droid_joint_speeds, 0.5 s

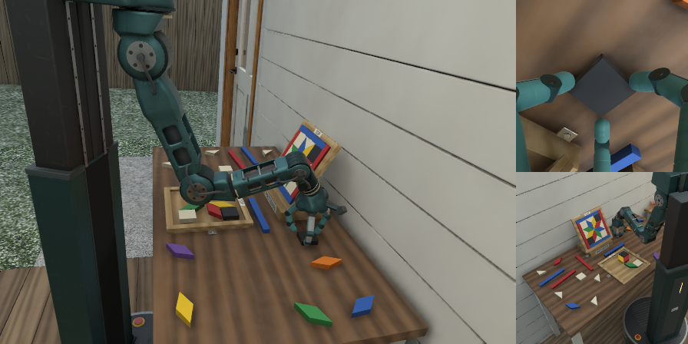R joints -11 15 98 15 -75 158, 509 112 839, 0 0 -100, -83 -56 0, 63, tips 0 -40 148, 35 20 147, -34 20 147. Torso joints 688. Base. Camera 420 -783 1431, -7 91 -42, 99 12 9

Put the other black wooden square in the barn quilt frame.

[0.00, -0.01, -0.05, 0.00, 0.05, 0.00, 0.70, 0.000, 0.007, -0.008, -0.006, -0.005, -0.007, 0.006, -0.004, -0.008, 0.000, 0.000, 0.000, 0.000]
